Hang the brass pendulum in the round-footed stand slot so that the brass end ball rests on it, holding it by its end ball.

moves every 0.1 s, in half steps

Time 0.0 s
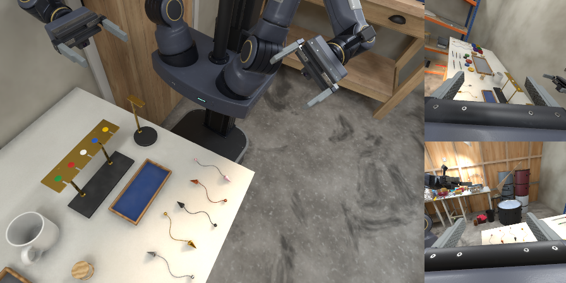C556 R447595373581507442441503419110e426551469 L549587348422507438440464572110e569546448

R501498502 L501500502500500500497
L497504499
L492508496499504498487
L481520488498508494500
L469534479497512491484
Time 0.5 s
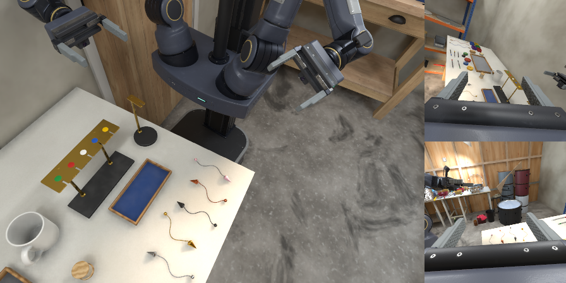C556 R447595373581507442441503419110e426551469 L546591346420509441442466574090e570545445

L458550470497516486500
L447564463496520482482
L437572459495522480500
L434576455495524480483
R501500502 L436574457493524481500
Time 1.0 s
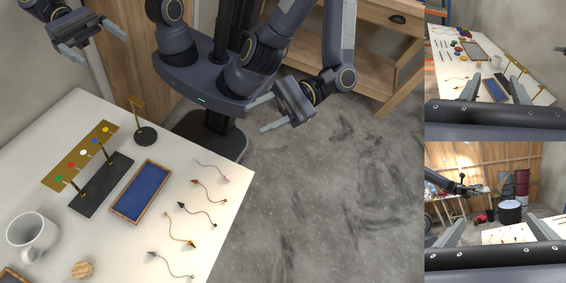C556 R447595373581507442441503419110e426551469 L530608335412520457453478586050e576543420

L436578457493524481491
L437578459495522480500
L437580459495524479496
L439582460495524479500
L442582461495524480496
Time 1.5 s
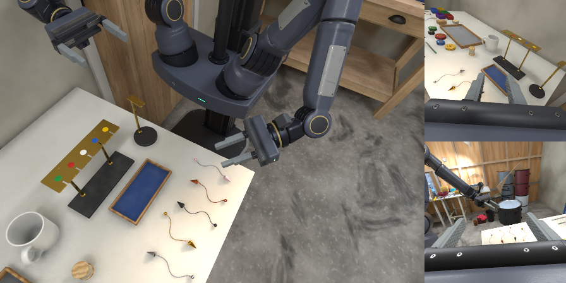C556 R447595373581507442441504419110e426551469 L514630323409535476471489595034e573547389

L442584461495524480500
L442584461495522479497
L443582463493522479500
L442584461493522481500
L440582462496522482500
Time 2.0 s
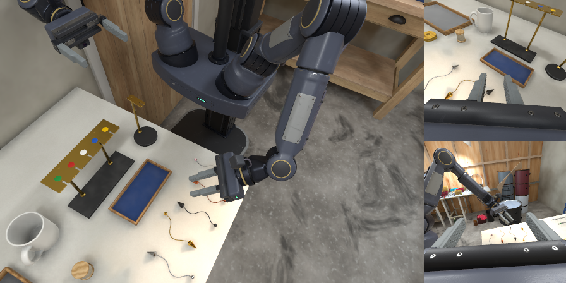C556 R447595373581507442441504419110e426551469 L496655312414551495493497600031e560563361

L438576462496520482497
L442566467495516487500
L450554473497510491500
L464534483498506494500
L475520490
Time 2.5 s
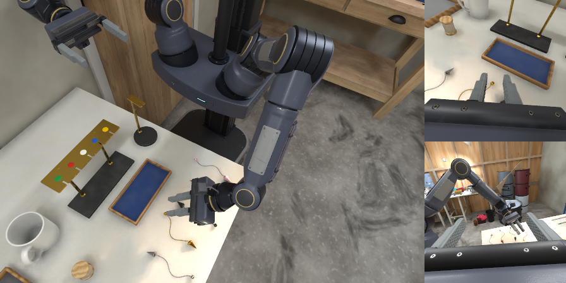C556 R447595373581507442441504419110e426551469 L485667305418558502503500600028e550572352

L487510494499500498500
L497504499499500498500
hold
hold
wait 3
L501496504
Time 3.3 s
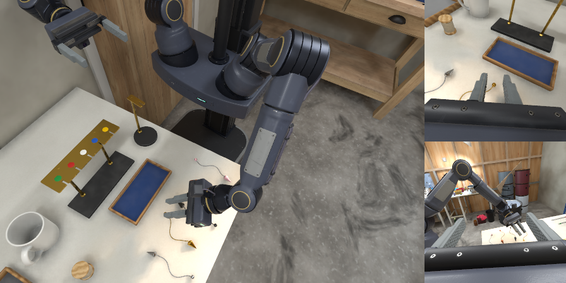C556 R447595373581507442441504419110e426551469 L484668305419559502503500600028e549573351

hold
L501496502
hold
hold
L499506503
L494514502
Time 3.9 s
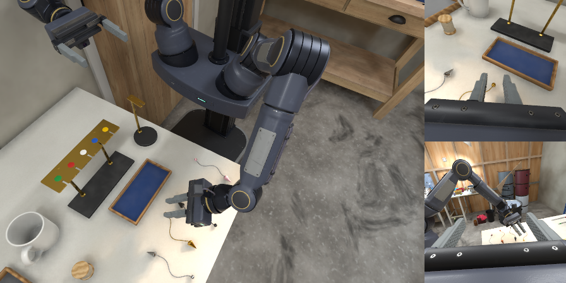C556 R447595373581507442441504419110e426551469 L484669305419559502503500600028e549573351

L490528501
L487538500
L489540500
L492532501
L494520502
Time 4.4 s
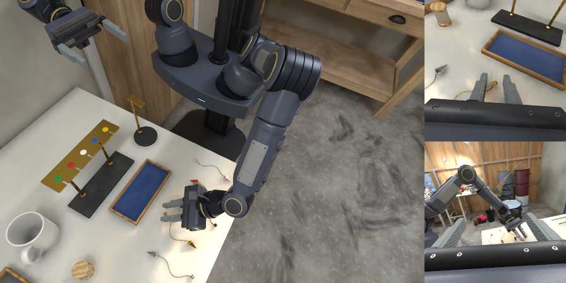C556 R447595373581507442441504419110e426551469 L481678305419558502503500600028e547580347

L497512503
hold
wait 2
L501498502500500500472
hold
hold
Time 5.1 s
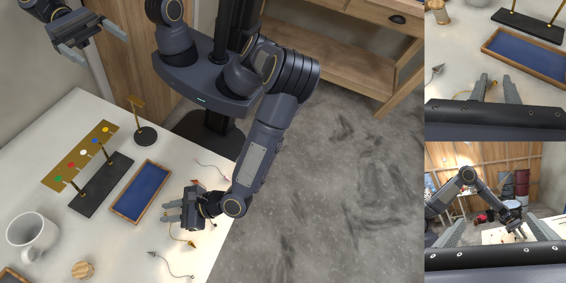C556 R447595373581507442441504419110e426551469 L480679305419558502503500600025e547581346

hold
hold
hold
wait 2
L504494499
L505488496
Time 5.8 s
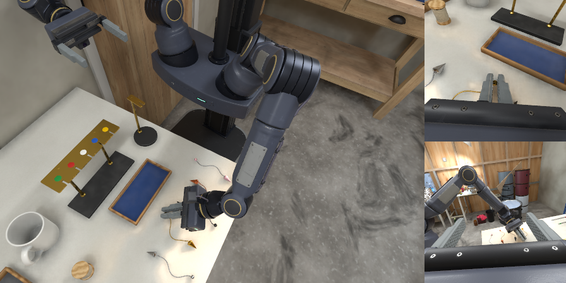C556 R447595373581507442441504419110e426551469 L481678304419558502503500600008e547581346

L512478492
L516466486
L524454477
L530444470
L538434463
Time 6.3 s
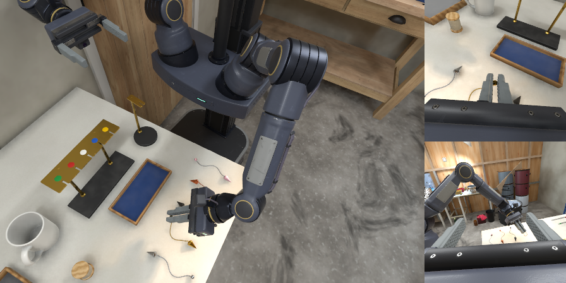C556 R447595373581507442441504419110e426551469 L486667299419559502503500600008e549576348

L542426458499500498500
L542420456
L539420461
L535420467
L527422476
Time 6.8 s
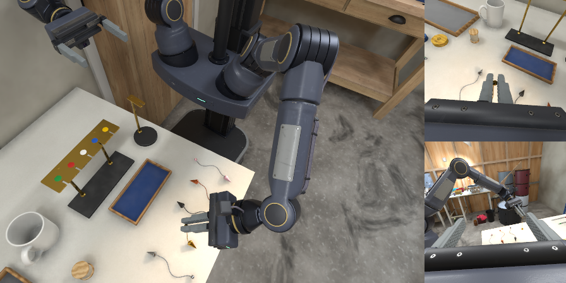C556 R447595373581507442441504419110e426551469 L497647288420559502503500600008e552571352

L516428490
L506434506
L497442527499500498500
L488452544
L479462562
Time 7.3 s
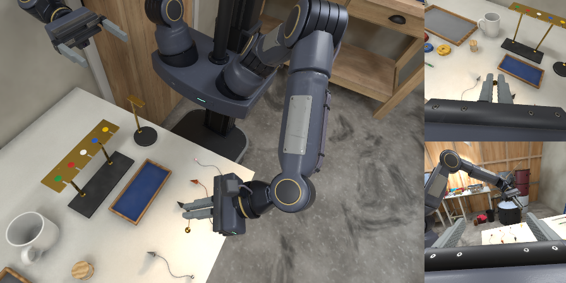C556 R447595373581507442441504419110e426551469 L496632293420560502502500600008e554562360

L473470575500502500500
L468480592
L465488601
L461494607501500497500
L463496606
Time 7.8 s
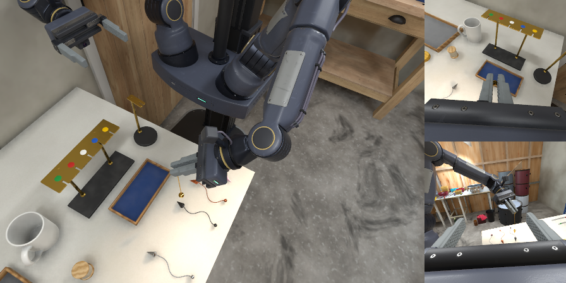C556 R447595373581507442441504419110e426551469 L487629318421561502503500600008e558551376

L461500607
L462502604500502500500
L462504602
L462504602
L462506598499500498500
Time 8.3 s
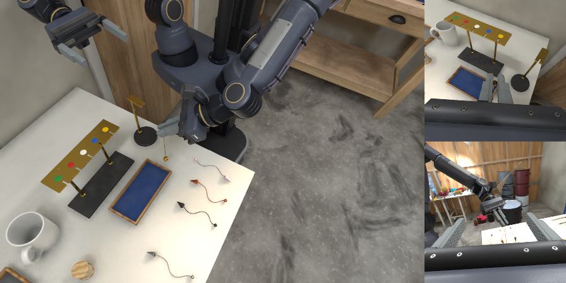C556 R447595373581507442441504419110e426551469 L477630344421561503503500600008e564546388

L462508592
L463508581
L468504566
L475502551
L480502539
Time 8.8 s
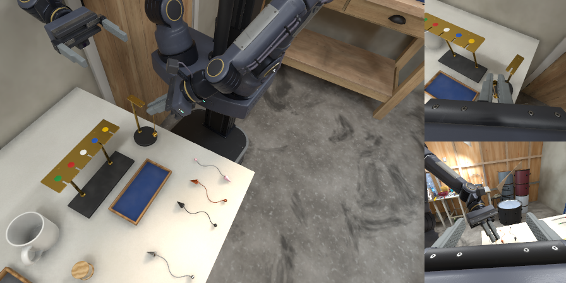C556 R447595373581507442441504419110e426551469 L468632362421562502503500600008e565544392

L486502526
L493502515
L497500510
hold
hold
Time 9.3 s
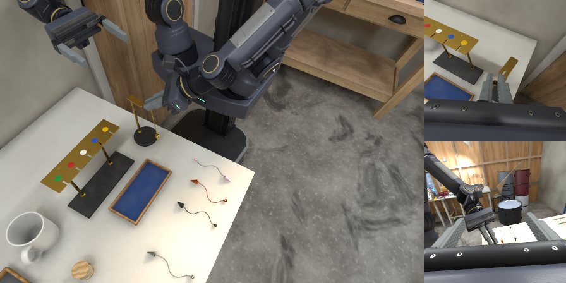C556 R447595373581507442441504419110e426551469 L466632365421562503503500600008e564544392

hold
hold
L501498502
L497498503
L494500506
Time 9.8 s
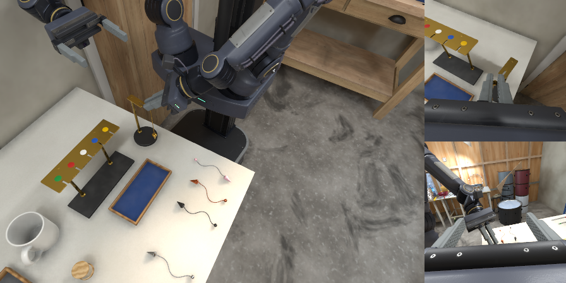C556 R447595373581507442441504419110e426551469 L466632365421562503503500600008e564544392

L491500510
L488500513
L486500513
L484502514
L482502515
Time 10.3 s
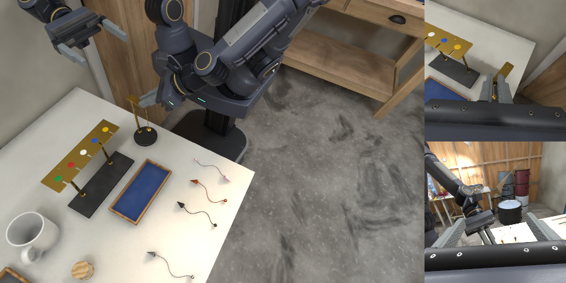C556 R447595373581507442441504419110e426551469 L462633368421562503504500600008e562544391

L484500514
L486500513
L489500510
L490500508
L496500506
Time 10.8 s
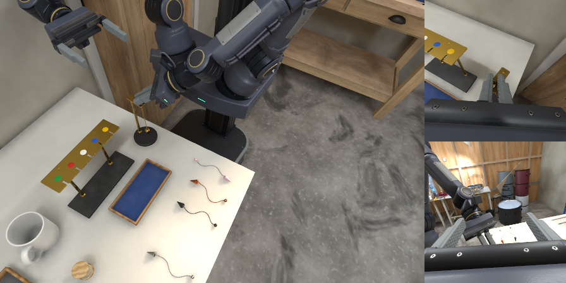C556 R447595373581507442441504419110e426551469 L458633371421562503504500600008e559545389

L498500505
hold
L501500502
hold
hold
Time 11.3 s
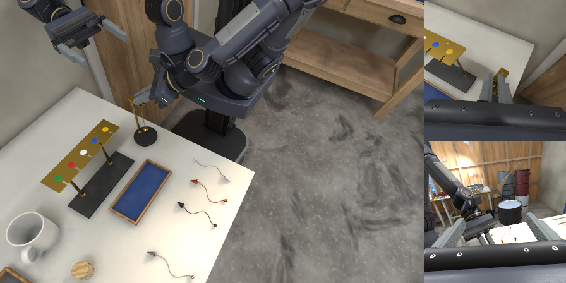C556 R447595373581507442441504419110e426551469 L458634371421562503503500600008e559545389

hold
hold
L503498501500500500525
hold
hold
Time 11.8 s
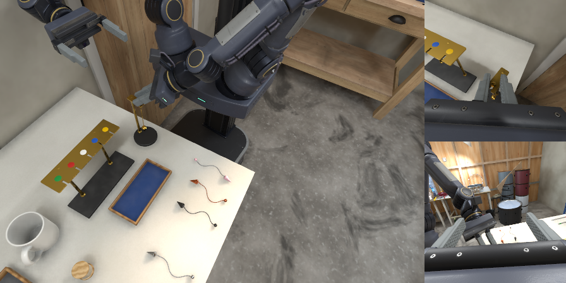C556 R447595373581507442441504419110e426551469 L458634371421562503504500600025e559545389

L500500500
hold
L503496501
L507488502500500500508
L518476502
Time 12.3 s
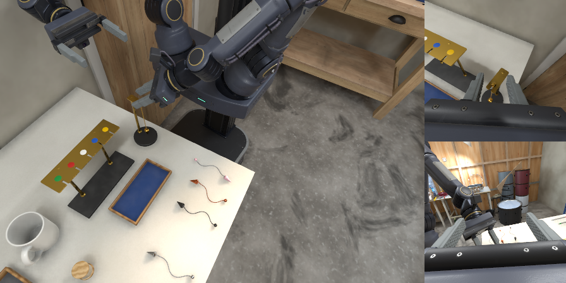C556 R447595373581507442441504419110e426551469 L458632371421562503504500600041e559545390

L530466500500500500517
L549454500
L565446498500500500517
L570448499
L567456498499500498506
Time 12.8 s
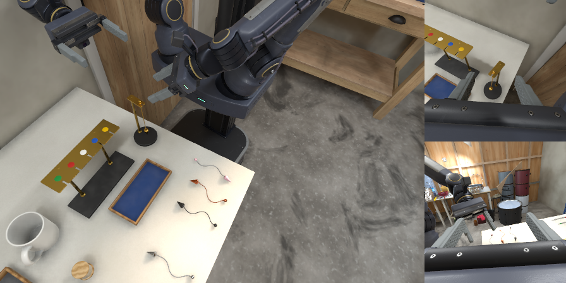C556 R447595373581507442441503419110e426551469 L473620370421561502503500600077e575544402

L552468499
L534478501
L517488500
hold
hold
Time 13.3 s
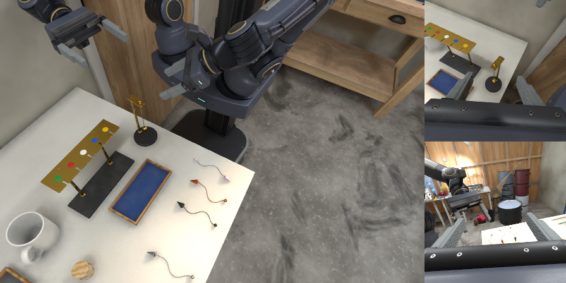C556 R447595373581507442441504419110e426551469 L479616370422562502503500600077e583546408

hold
hold
hold
hold
hold
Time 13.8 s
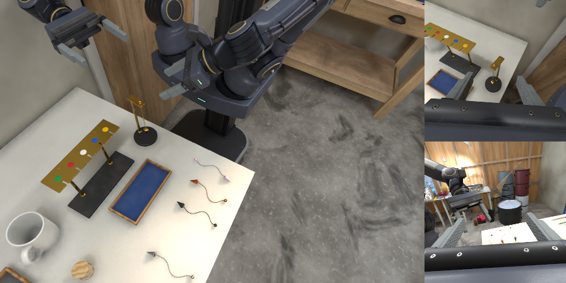C556 R447595373581507442441504419110e426551469 L479616370422562502503500600077e583546408

hold
hold
hold
hold
hold
